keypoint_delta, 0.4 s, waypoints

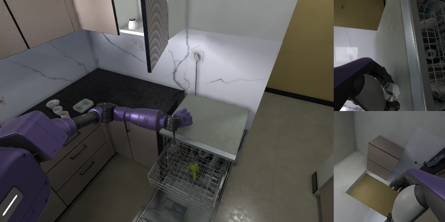R -26 507 35, 20 -17 96, 98 -2 -21, 168, tips 26 -19 216, 37 182 218, 7 183 219, -22 184 213, -49 181 180. L 62 1064 1101, -31 68 66, -91 -3 -40, 54, tips 27 -41 217, 41 -121 219, 11 -123 220, -18 -75 98, -39 -73 89. Camera 1949, -2 65 76, 100 2 0

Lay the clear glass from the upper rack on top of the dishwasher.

R500500499499500501499500501t500500500 L498511498518501507492499494t501473494i499510498m500515495r499499500l501500500
